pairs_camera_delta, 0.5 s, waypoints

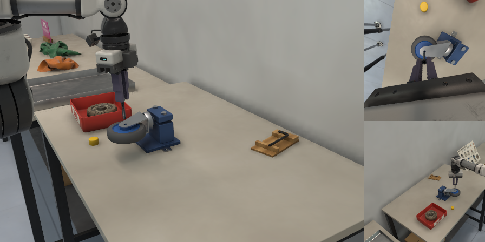R -149 -63 947, 5 92 39, 40 -37 84, 12. Base. Camera 473, -4 -92 -39

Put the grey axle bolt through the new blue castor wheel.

position x=+0 y=+7 z=+4 rotation rx=-0.1 ry=-0.1 rz=+0.3 grip=-12 | base forward=+0 left=+0 turn_left=+0.0
